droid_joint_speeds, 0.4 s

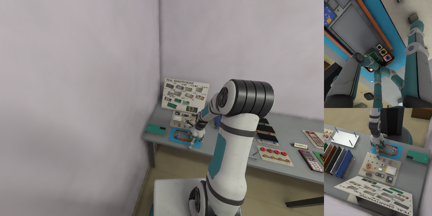R joints 13 26 125 0 30 95, 472 -92 13, 0 0 -100, -30 -95 0, 7, tips 0 -11 133, 104 -33 137, 7 9 133, -7 9 133, -104 -34 136. Torso joints 632. Base. Camera 25 184 780, 73 -2 -69, -3 -100 0

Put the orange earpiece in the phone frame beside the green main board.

[0.00, 0.02, -0.01, 0.00, -0.01, 0.00, 1.00, 0.000, 0.000, 0.000, 0.000, 0.000, 0.000, -0.002, 0.002, 0.002, 0.002, 0.002, 0.000, 0.000, 0.000, 0.000, 0.000, 0.000, 0.000, 0.000]
